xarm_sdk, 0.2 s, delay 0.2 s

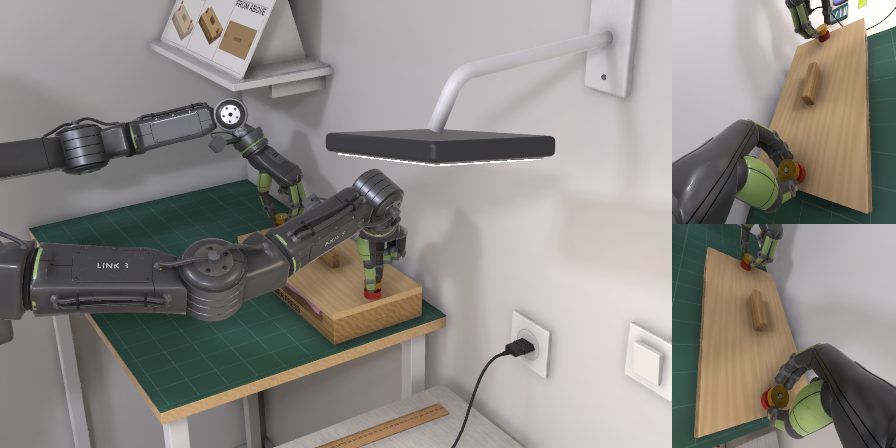R 675 -209 94, 0 1 -100, 61 79 1, 28, tips 16 24 124, 24 68 125, 7 68 125, -9 40 65, -21 39 59. L 674 127 91, -1 0 -100, -63 77 1, 21, tips 14 -29 124, 23 -66 125, 6 -64 124, -10 -41 57, -21 -40 52. Base. Camera -64 -1379 805, 46 79 -40, 86 -51 -3
right.set_servo_cartesian([675.2, -208.8, 94.0, 179.5, -0.7, 142.3])
right.set_gripper_position(251)
right.move_thumb(15.9, 24.3, 124.2)
right.move_index(23.9, 67.6, 124.9)
right.move_middle(6.6, 67.6, 124.8)
right.move_ring(-9.5, 39.8, 64.9)
right.move_little(-21.1, 39.0, 59.1)
left.set_servo_cartesian([674.3, 127.0, 90.8, 179.6, -0.5, -140.6])
left.set_gripper_position(182)
left.move_thumb(14.5, -29.3, 123.8)
left.move_index(23.3, -65.5, 125.1)
left.move_middle(6.2, -64.3, 124.4)
left.move_ring(-9.9, -41.0, 57.2)
left.move_little(-21.3, -40.0, 52.3)
base.move(0.0, 0.0, 0.0)

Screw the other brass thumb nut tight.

right.set_servo_cartesian([674.7, -208.8, 93.1, 179.6, -0.3, 127.7])
right.set_gripper_position(233)
right.move_thumb(15.1, 25.1, 123.5)
right.move_index(23.9, 67.3, 124.8)
right.move_middle(6.7, 66.9, 124.8)
right.move_ring(-9.5, 39.9, 65.8)
right.move_little(-21.0, 39.4, 60.0)
left.set_servo_cartesian([673.2, 126.0, 90.7, 179.3, -0.4, -126.3])
left.set_gripper_position(228)
left.move_thumb(14.3, -26.1, 124.0)
left.move_index(23.4, -69.4, 125.3)
left.move_middle(6.3, -68.2, 124.5)
left.move_ring(-9.9, -41.0, 58.2)
left.move_little(-21.3, -39.0, 53.2)
